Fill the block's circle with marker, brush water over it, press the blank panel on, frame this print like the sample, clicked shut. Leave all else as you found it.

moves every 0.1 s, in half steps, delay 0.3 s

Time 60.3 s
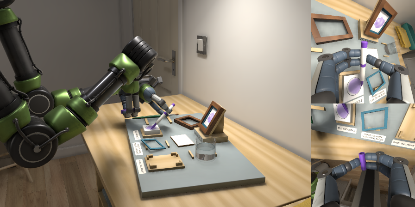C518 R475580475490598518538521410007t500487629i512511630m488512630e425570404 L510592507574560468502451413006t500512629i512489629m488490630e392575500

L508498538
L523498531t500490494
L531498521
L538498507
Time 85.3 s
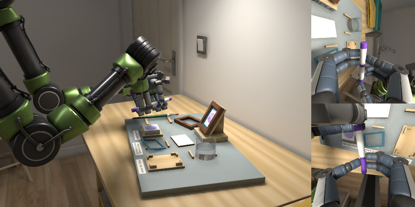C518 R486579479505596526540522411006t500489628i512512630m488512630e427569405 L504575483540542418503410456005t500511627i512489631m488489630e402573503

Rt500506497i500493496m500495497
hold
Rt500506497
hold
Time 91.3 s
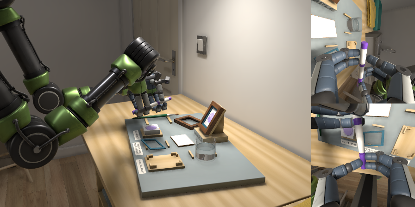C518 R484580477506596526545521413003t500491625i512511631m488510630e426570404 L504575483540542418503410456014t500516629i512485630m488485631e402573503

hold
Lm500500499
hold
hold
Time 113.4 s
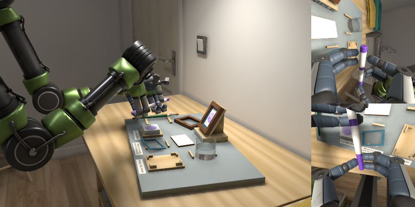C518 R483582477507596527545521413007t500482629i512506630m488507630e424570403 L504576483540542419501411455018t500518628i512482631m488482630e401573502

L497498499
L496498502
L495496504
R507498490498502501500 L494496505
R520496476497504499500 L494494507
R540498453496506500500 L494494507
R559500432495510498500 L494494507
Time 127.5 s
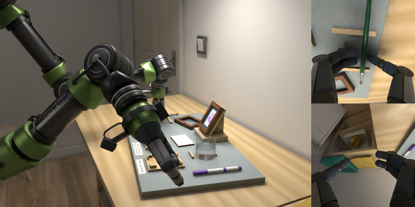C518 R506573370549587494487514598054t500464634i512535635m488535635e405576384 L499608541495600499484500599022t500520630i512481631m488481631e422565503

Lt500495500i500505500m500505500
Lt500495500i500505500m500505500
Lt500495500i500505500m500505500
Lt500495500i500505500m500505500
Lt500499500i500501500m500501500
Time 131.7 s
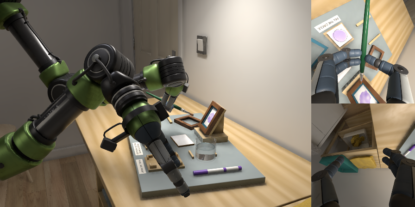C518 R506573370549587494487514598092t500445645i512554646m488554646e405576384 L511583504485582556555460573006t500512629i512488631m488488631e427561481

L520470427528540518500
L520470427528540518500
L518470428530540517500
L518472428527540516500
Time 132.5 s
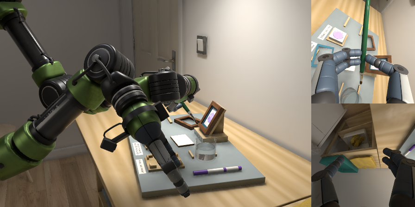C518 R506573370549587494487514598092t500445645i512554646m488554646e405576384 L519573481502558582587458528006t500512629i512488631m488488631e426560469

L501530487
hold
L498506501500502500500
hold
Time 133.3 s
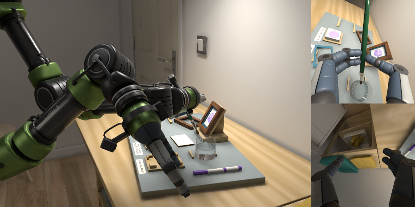C518 R506573370549587494487514598092t500445645i512554646m488554646e405576384 L521575473512548587592463508006t500512629i512488631m488488631e423560465

hold
hold
hold
R497498503 L497498503
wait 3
L505512496
L511526486
L517538479
L519542474
L521542473
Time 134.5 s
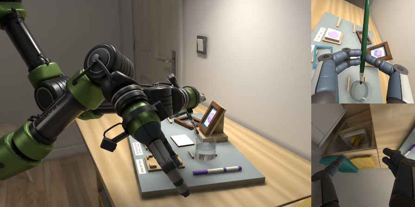C518 R506573370549587494487514598092t500445645i512554646m488554646e405576384 L521576473512549587592463508006t500512629i512488631m488488631e423560466

L521542473
L520540476
L516536477
L511524484
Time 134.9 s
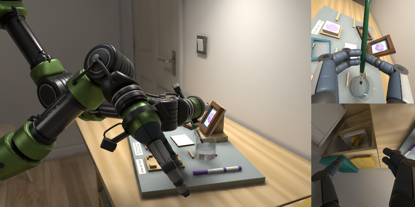C518 R506573370549587494487514598092t500445645i512554646m488554646e405576384 L525582469512548587592463508006t500512629i512488631m488488631e427557463

hold
hold
hold
hold
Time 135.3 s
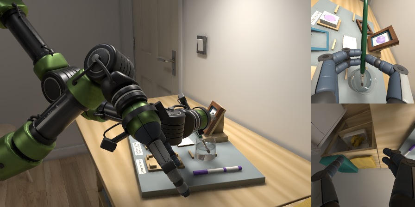C518 R506573370549587494487514598092t500445645i512554646m488554646e405576384 L528588465512548587592462509006t500512629i512488631m488489630e432551459

L490486511
L481470522
L475456531
R496496502 L472450535
L472450535
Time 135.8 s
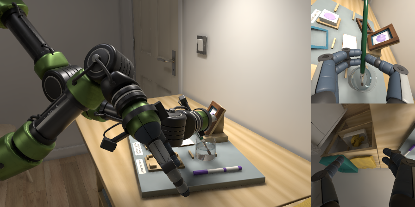C518 R506573370549587494487514598092t500445645i512554646m488554646e405576384 L528589464512549587592463508006t500512629i512488631m488489630e433551458

L471448533500498500500
L464448538497494499500
L455450546495488498500
L435468564488480497500
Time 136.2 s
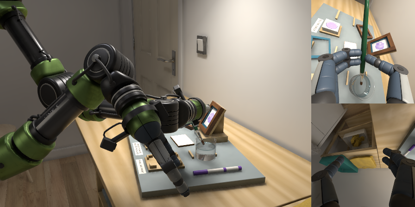C518 R506573370549587494487514598092t500445645i512554646m488554646e405576384 L524582469512549586592463508006t500512629i512488631m488489630e427557463

L416488581480470496500
L401506592474464496500
L397512599474462496500
L395516598474460496500
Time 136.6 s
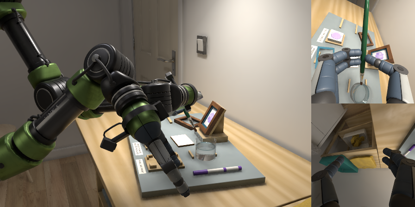C518 R506573370549587494487514598092t500445645i512554646m488554646e405576384 L518574476508551585591462514006t500512629i512488631m488489630e422562467

L396516599474460496500
L396516599472460497500
L396516599472460497500
L399522593474462496500
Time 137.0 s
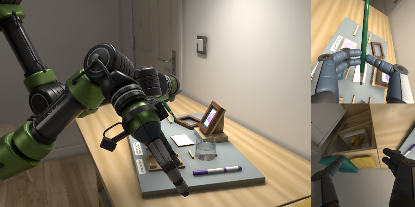C518 R506573370549587494487514598092t500445645i512554646m488554646e405576384 L502576491493563577585464537006t500512629i512488631m488489630e414568476

L409530585477466497500
L435540560484476498500
L464546532
L485536511497494499500
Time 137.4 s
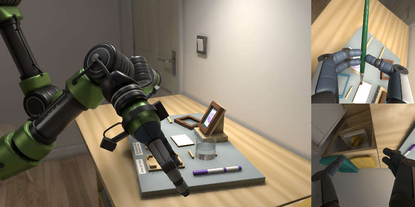C518 R506573370549587494487514598092t500445645i512554646m488554646e405576384 L485579507479575563574470560006t500512629i512488631m488489630e405572484

L495522502
hold
hold
hold
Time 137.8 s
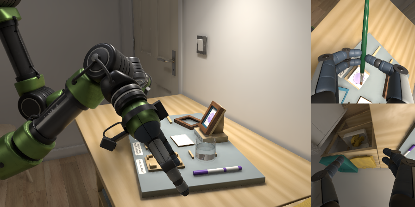C518 R505572370549587494487514598092t500445645i512554646m488554646e405576384 L477586514473579555567474570006t500512629i512488631m488489630e399574487

hold
hold
hold
hold
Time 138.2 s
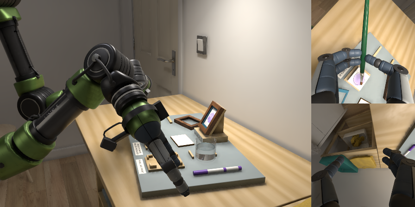C518 R506573370549587494487514598092t500445645i512554646m488554646e405576384 L477587514474579555566474570006t500512629i512488631m488489630e399574488

hold
hold
L499498498
hold
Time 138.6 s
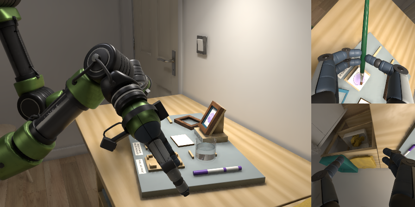C518 R506573370549587494487514598092t500445645i512554646m488554646e405576384 L477587514474579555566474570006t500512629i512488631m488489630e399574488

hold
hold
L498500501
hold
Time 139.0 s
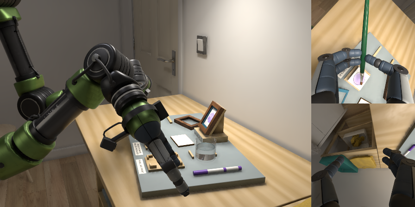C518 R506573370549587494487514598092t500445645i512554646m488554646e405576384 L477587514474579555566474570006t500512629i512488631m488489630e399574487

hold
L501512493
L503526488
L505534482501498497500
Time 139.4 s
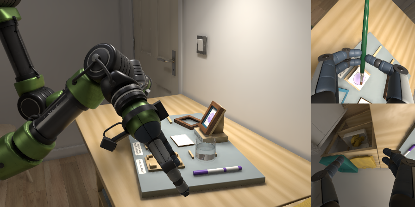C518 R506573370549587494487514598092t500445645i512554646m488554646e405576384 L477587514474579555566473570006t500512629i512488631m488489630e399574487

L504534485
L502528490
L500522496
hold
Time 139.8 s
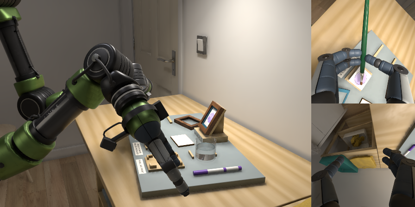C518 R506573370549587494487514598092t500445645i512554646m488554646e405576384 L477590512474579555566473570006t500512629i512488631m488489630e399574487

hold
hold
hold
hold
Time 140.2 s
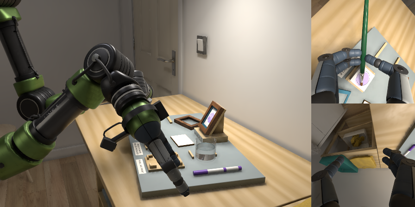C518 R506573370549587494487514598092t500445645i512554646m488554646e405576384 L478594511474579555565472570006t500512629i512488631m488489630e399574487

hold
hold
hold
hold
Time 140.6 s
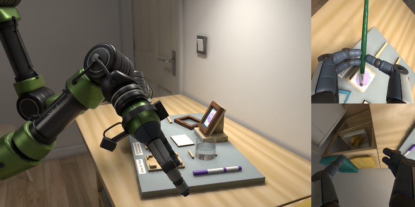C518 R506573370549587494487514598092t500445645i512554646m488554646e405576384 L478595511474579555565472570006t500512629i512488631m488489630e399574487

hold
L501498506
L506498513
L509498520
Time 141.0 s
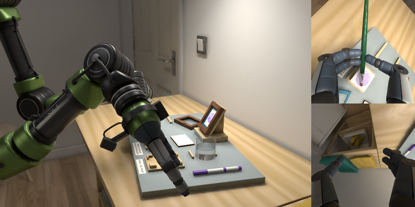C518 R506573370549587494487514598092t500445645i512554646m488554646e405576384 L478595511474579555565472570006t500512629i512488631m488489630e399574487

L511498524
L505498526
L498498525
L490500511
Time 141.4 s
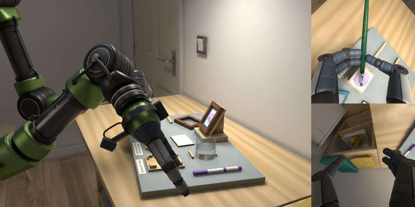C518 R506573370549587494487514598092t500445645i512554646m488554646e405576384 L479594513474579555565472570006t500512629i512488631m488489630e399574487

L484500494
L482500480
L481498473
L481498471
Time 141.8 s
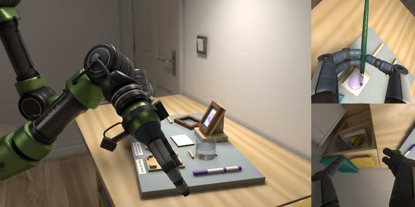C518 R506573370549587494487514598092t500445645i512554646m488554646e405576384 L479594516474579555565473570006t500512629i512488631m488489630e399574488

L480498474
L479500483
L480500496
L490498511
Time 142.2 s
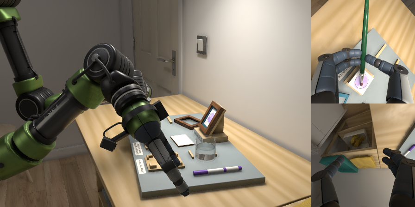C518 R505573370549587494487514598092t500445645i512554646m488554646e405576384 L477594513474579555566472570006t500512629i512488631m488489630e397574488

L502498523
L511498530
L517500532
L517500532
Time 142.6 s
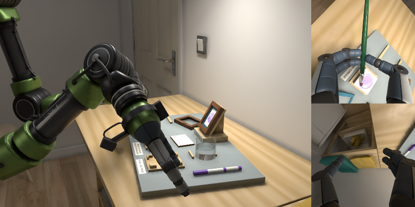C518 R506573370549587494487514598092t500445645i512554646m488554646e405576384 L474594511474579555565472570006t500512629i512488631m488489630e395575488

L514500531
L504498524
L491498515
L482498499
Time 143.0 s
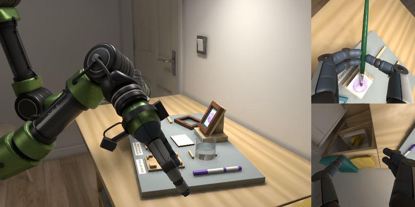C518 R506573370549587494487514598092t500445645i512554646m488554646e405576384 L476594516474579555565473571006t500512629i512488631m488489630e397575488

L480498485
L480498476
L481500471
L481500471
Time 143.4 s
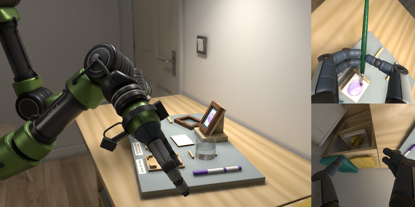C518 R506573370549587494487514598092t500445645i512554646m488554646e405576384 L476594519474579555565473571006t500512629i512488631m488489630e396575489

L482500475
L484498489
L489498509
L496498521
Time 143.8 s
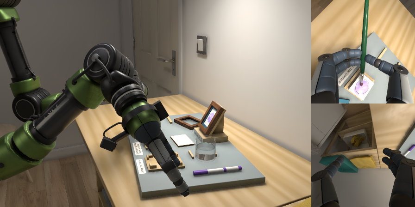C518 R506573370549587494487514598092t500445645i512554646m488554646e405576384 L474594515474579555566472570006t500512629i512488631m488489630e394575489

L503500525
L509500525
L510498522
L505494515
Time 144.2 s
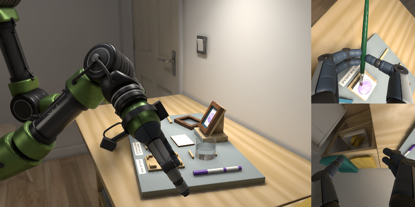C518 R506573370549587494487514598092t500445645i512554646m488554646e405576384 L472594514474579555566472570006t500512629i512488631m488489630e393575489

L497488512
L489478509
L484470509
L482464508
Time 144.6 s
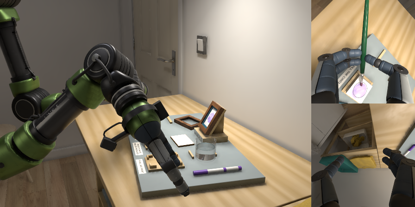C518 R506573370549587494487514598092t500445645i512554646m488554646e405576384 L473594518474579555565473570006t500512629i512488631m488489630e394575489

L482464508
L484470507
L487478506
hold
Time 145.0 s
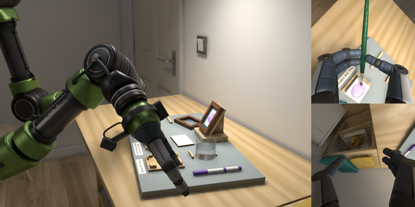C518 R505572370549587494487514598092t500445645i512554646m488554646e405576384 L472590520474579555565473570006t500512629i512488631m488489630e393575490

hold
hold
hold
hold
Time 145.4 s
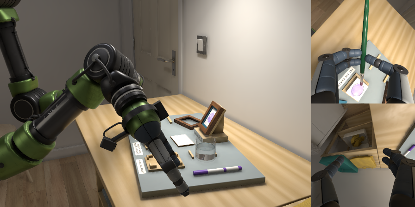C518 R506573370549587494487514598092t500445645i512554646m488554646e405576384 L470586521474579555565472570006t500512629i512488631m488489630e392575490

hold
hold
hold
hold
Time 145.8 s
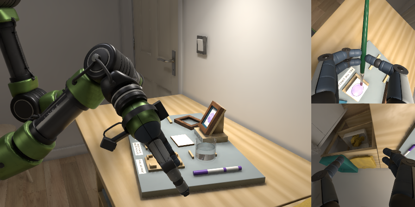C518 R506573370549587494487514598092t500445645i512554646m488554646e405576384 L470586521474579555565472570006t500512629i512488631m488489630e392575490

Lt500497499i500505497
hold
hold
L508502507496494495500
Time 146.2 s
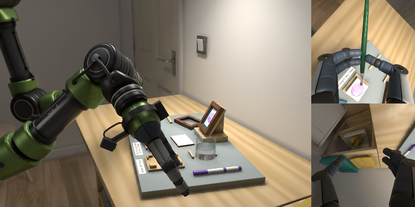C518 R506573370549587494487514598092t500445645i512554646m488554646e405576384 L470586521474579555565472570006t500512629i512488631m488489630e392575490

L518506516491486491500
L531510525486476484500
L540512530483470481500
L544514535481466478500
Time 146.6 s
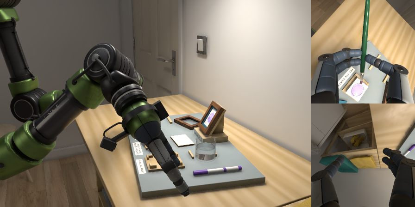C518 R506573370549587494487514598092t500445645i512554646m488554646e405576384 L470586521474579555565472571006t500512630i512489630m488489630e392575490

L546514534479464477500
L544514535479464477500
L544514535479464477500
L544514535480464476500
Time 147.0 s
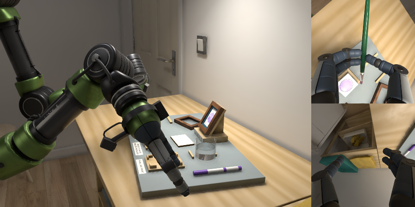C518 R506573370549587494487514598092t500445645i512554646m488554646e405576384 L476588525474586544551474582006t500512630i512489630m488489630e400574491

L545516537480464476500
L545516537480464476500
L545516537480464476500
L544514535479464477500
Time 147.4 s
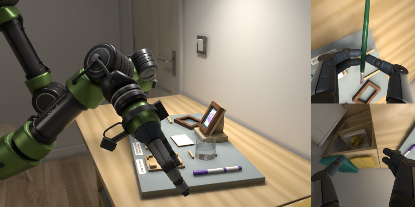C518 R506572370549587494487514598092t500445645i512554646m488554646e405576384 L484591530478594528530479593006t500512630i512489630m488489630e409571494

L544514535480464476500
L543520533481464478500
L541526532482466480500
L530534524486476484500
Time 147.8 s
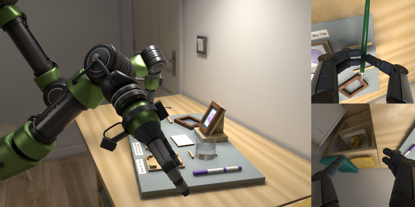C518 R506573370549587494487514598092t500445645i512554646m488554646e405576384 L491594536487598514508487599006t500512630i512489630m488489630e416568498

L515540513491486489500
L504532505
hold
hold
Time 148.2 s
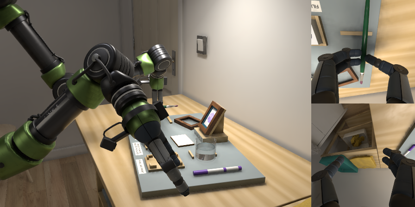C518 R506572370549587494487514598092t500445645i512554646m488554646e405576384 L499599541496600502488498599006t500512630i512489630m488489630e421565503

hold
hold
hold
hold
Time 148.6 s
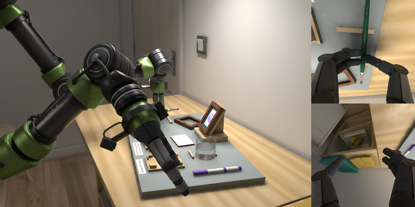C518 R505572370549587494487514598092t500445645i512554646m488554646e405576384 L500603541499600500486500599006t500512630i512489630m488489630e421565503

hold
Lt500496497i500504498
hold
hold
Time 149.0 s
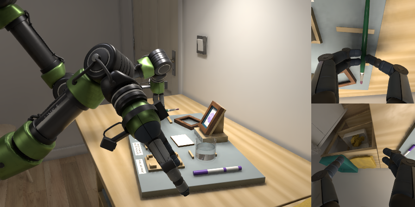C518 R506573370549587494487514598092t500445645i512554646m488554646e405576384 L500603541499600500486500599006t500512630i512489630m488489630e421565503

L500514500
L500526500
L500532500
L500526500500498500500
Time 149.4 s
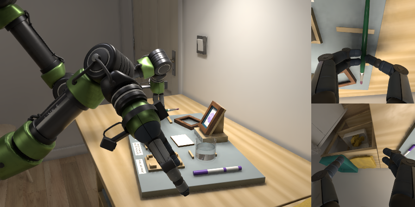C518 R506572370549587494487514598092t500445645i512554646m488554646e405576384 L500603541499600500486500599006t500512629i512489630m488489630e421565503

L500520500
L500516500
L498512501t500498500i500503499
hold
